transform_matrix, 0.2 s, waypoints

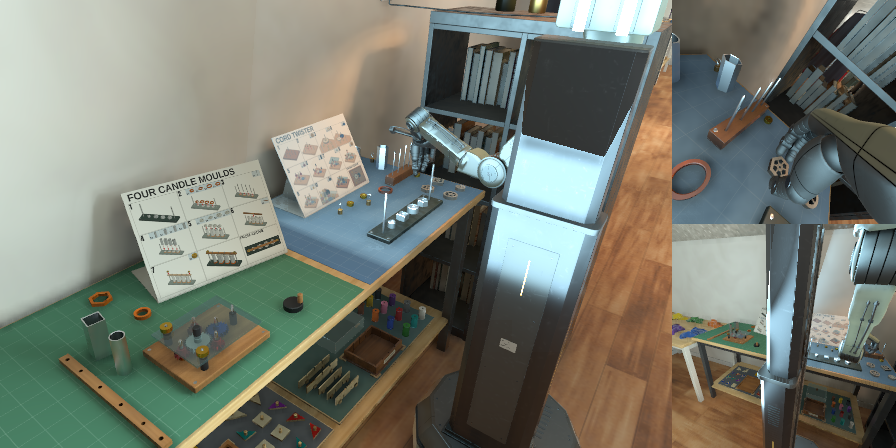R 306 578 103, 0 0 -100, 99 13 0, 33, tips 19 30 149, 31 82 150, 8 82 150, -13 49 80. Base. Camera -1349 -223 821, 71 51 -47, 60 -80 3
matrix: -0.129 0.992 0.000 0.306 0.992 0.129 -0.004 0.578 -0.004 -0.001 -1.000 0.103; gripper: 0.033; thumb: 0.019 0.030 0.149; index: 0.031 0.082 0.150; middle: 0.008 0.082 0.150; ring: -0.013 0.049 0.080
base: 0.000 0.000 0.000

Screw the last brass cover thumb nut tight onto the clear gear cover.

matrix: -0.129 0.992 0.002 0.305 0.992 0.129 -0.004 0.578 -0.004 0.001 -1.000 0.104; thumb: 0.019 0.029 0.149; middle: 0.008 0.083 0.150
base: 0.039 0.000 -0.004
